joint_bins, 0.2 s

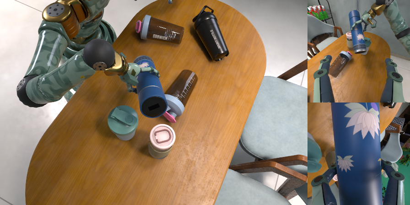R joints 115 72 -56 105 99 -89 -17, 471 -267 242, 54 31 -78, 42 70 57, 57, tips 0 -34 96, 0 34 97. L joints 103 26 -36 126 -98 75 -60, 375 -49 310, 33 -87 -37, -93 -36 -1, 83, tips 0 50 96, 0 -49 97. Torso joints 57. Camera 597 -544 794, -14 39 -91, 90 44 4

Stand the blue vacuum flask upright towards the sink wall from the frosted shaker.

122 153 137 141 144 134 91 130 128 128 128 128 128 128 128 128 128 128 128 128 128 255 128 128 128 128 128 128 128
